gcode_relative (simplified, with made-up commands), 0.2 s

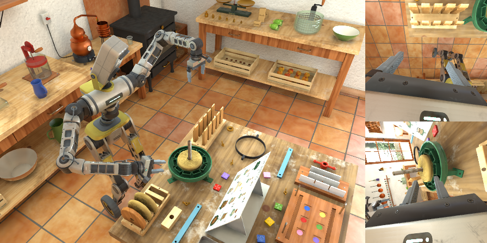R 557 -68 184, 30 85 -43, 7 -47 -88, 40. L 341 450 393, 0 0 -100, 0 -100 0, 110. Base. Camera 1323 -679 1358, -52 53 -67, 73 68 -3

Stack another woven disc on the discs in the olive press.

T1 G91 G1 X2.4 Y-60.3 Z0.4 A-21.6 B-2.1 C2.4 S39.6
